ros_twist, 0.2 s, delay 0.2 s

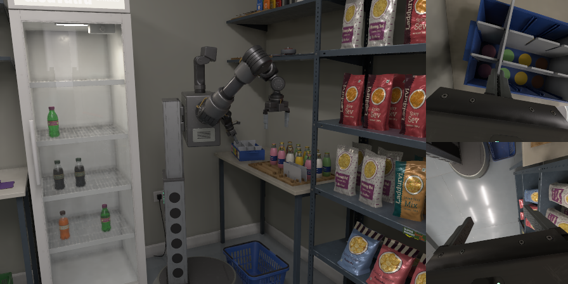R 398 -289 1203, -1 0 -100, 96 28 -1, 110. L 435 837 898, 43 0 -90, 0 -100 0, 3. Base. Camera -184 -2096 1499, 14 97 -20, 99 -15 -2

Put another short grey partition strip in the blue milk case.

right_twist: {linear: {x: 0.000, y: 0.000, z: 0.000}, angular: {x: 0.00, y: 0.00, z: 0.00}}
right_gripper: {position: 0.110}
left_twist: {linear: {x: 0.001, y: 0.001, z: -0.003}, angular: {x: 0.00, y: 0.00, z: 0.00}}
left_gripper: {position: 0.000}
cmd_vel: {linear: {x: 0.000, y: 0.000}, angular: {z: 0.00}}
